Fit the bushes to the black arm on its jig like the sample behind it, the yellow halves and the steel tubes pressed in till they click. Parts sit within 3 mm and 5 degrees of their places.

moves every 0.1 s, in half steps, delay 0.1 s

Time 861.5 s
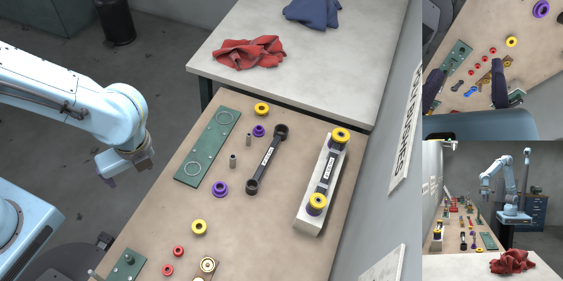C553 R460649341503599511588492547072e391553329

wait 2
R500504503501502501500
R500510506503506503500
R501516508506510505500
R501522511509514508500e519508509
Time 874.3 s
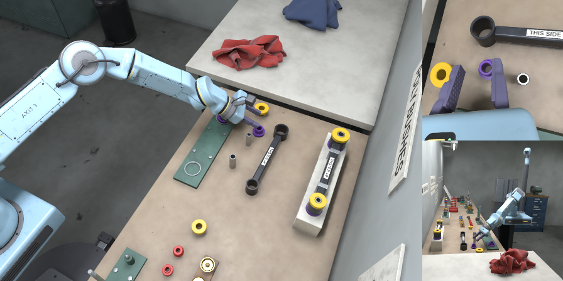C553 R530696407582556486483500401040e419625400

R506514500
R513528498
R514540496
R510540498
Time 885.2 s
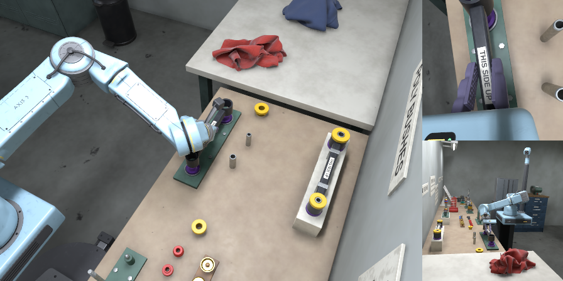C553 R496693402533568565589499455019e412630407

hold
hold
R499506501501500501500
R497514503e499518504
R497518500e499520504
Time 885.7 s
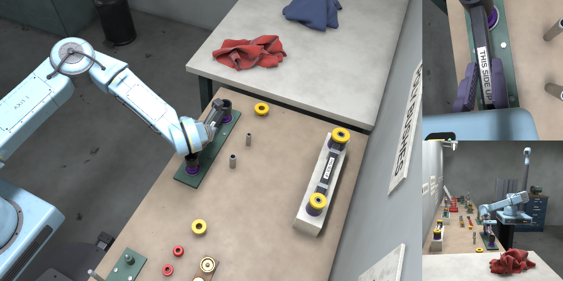C553 R495694403533568565589500455019e412630407

R497514500e501512501
R499514499
R500520500
R500522500
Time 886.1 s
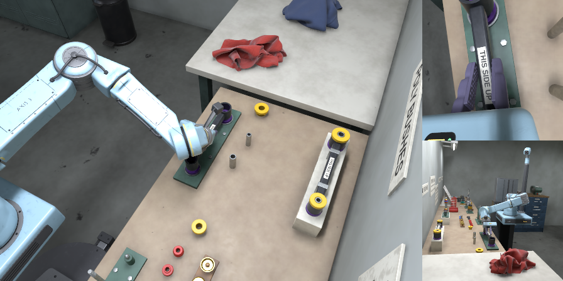C553 R495698403533568565589500455019e412634408

R500518500
R497512500
hold
hold
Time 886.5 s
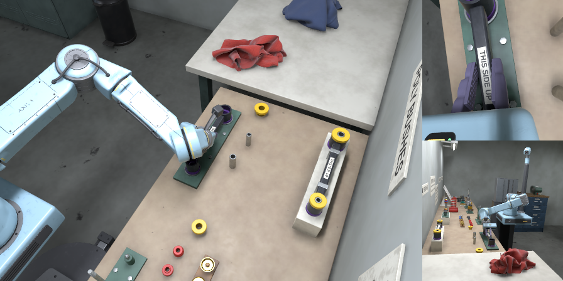C553 R495700403533568566589500455020e413636408

R500506500
R500502500500500500511
R501500501
hold
hold
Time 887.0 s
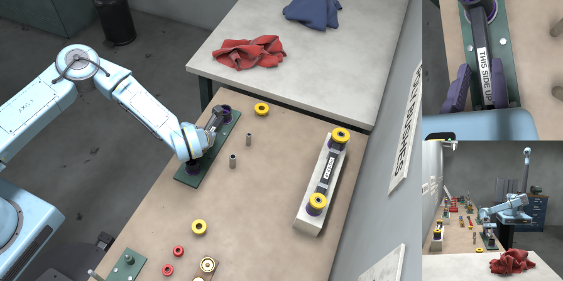C553 R496700403533568566589500455031e413636408

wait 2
R501482499
R504464490500504500500
R497460458500518500500e492474501
R491470423503534500522e488482505
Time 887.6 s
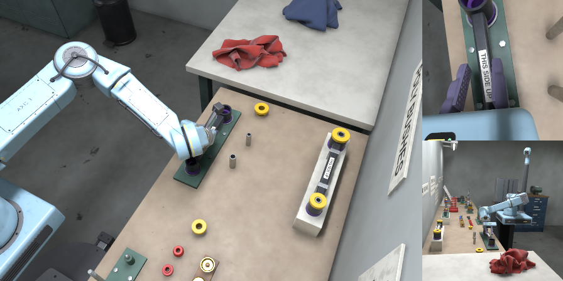C553 R496696402534568565589500454031e413632407

R487482397504544498500e490488505
R486494383503550497500e501500499
R484500376501550499500e505506497
R482502372501550499500e512514495
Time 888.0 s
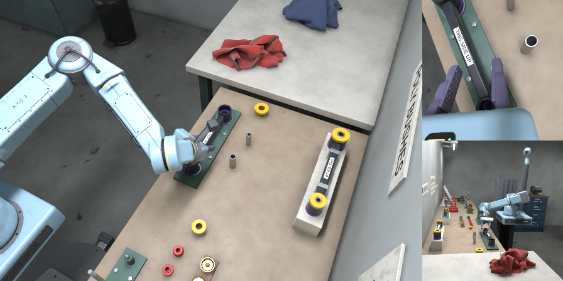C553 R494692382553566554571500430051e411630408

R482500372501550496500
R482502375501550496500
R481502374501552496500e523518486
R480502375500550497500e527522481
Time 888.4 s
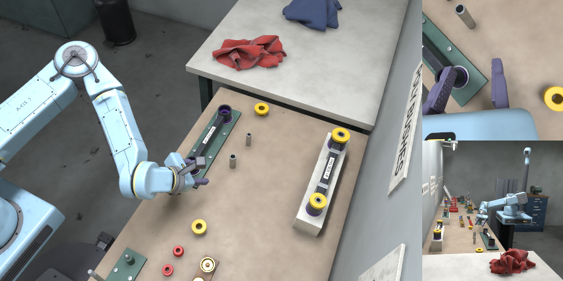C553 R490692355571564531540500408053e415632405

R482504388500546497500e527524481
R484508398500542497500e526526483
R489514428500532497500
R493518459499520499500
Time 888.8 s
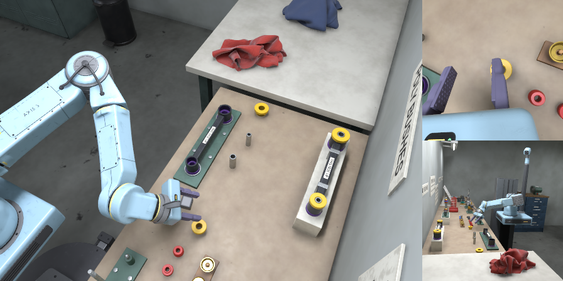C553 R486693330579562505507500400053e421637401

R498514485499510499500
R498506496
hold
hold
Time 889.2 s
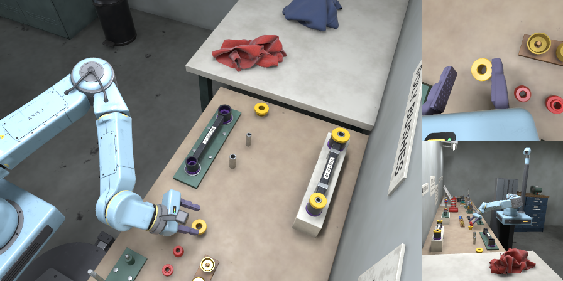C553 R485695324579561497497500400053e422641401

R506512502
R510526501
R510538501
R507538501
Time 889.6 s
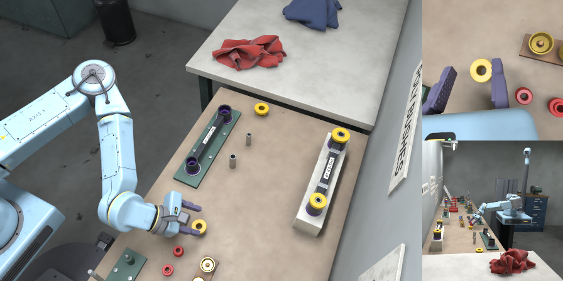C553 R486698324579561497497500400053e423643400

R504534504
R502522504500500500494e498520506
R499512507e495514503
Re495504506
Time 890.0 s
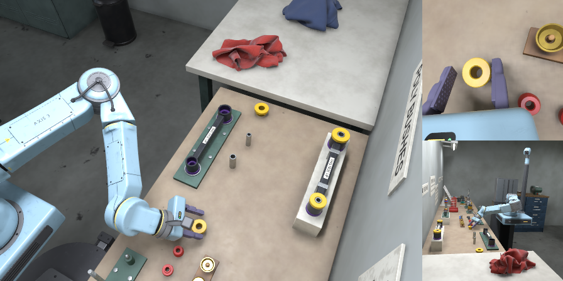C553 R487705325579561497497500400052e423649400

R500498503
hold
hold
R500500500500500500460
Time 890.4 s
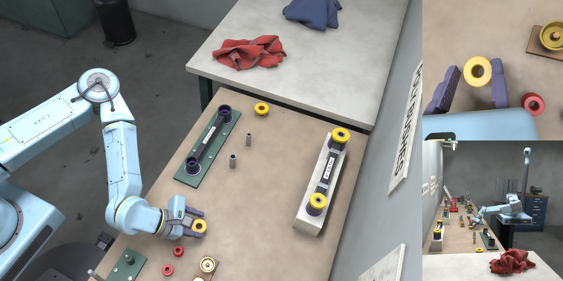C553 R487705326579561497497500400047e422649401

R500500500500500500460
R500500500500500500460
R500500500500500500490
R500500500500500500490
